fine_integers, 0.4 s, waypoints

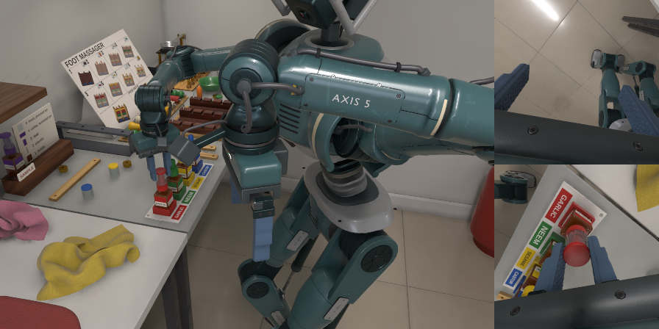R 400 -130 127, 0 0 -100, 94 34 0, 29. L 304 396 373, 0 0 -100, 0 -100 0, 110. Base. Camera 423 839 753, -21 -82 -53, -97 25 1
40001,-13045,12677,-18072,-25658,57,2873,30439,39637,37285,-31410,-14,-17,11000,0,0,0

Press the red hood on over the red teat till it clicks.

39975,-13038,11252,-18206,-25623,14,1873,30467,39633,37272,-31409,-14,-12,11000,13,13,0
